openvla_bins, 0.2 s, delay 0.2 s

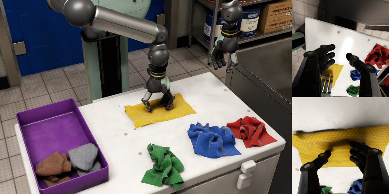R 46 35 1456, 0 79 61, 90 -26 34, 49, tips 0 -34 145, 23 33 146, 0 33 146, -23 33 146. L 316 -122 1469, 1 80 61, 58 49 -65, 28, tips 0 24 145, 23 -22 146, 0 -22 146, -23 -22 147. Base. Camera 1780, 0 -80 -60

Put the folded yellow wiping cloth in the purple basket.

128 129 129 128 128 128 100 128 128 128 128 128 128 128 128 128 128 128 128 128 128 128 128 128 128 56 128 128 128 128 128 128 128 128 128 128 128 128 128 128 128
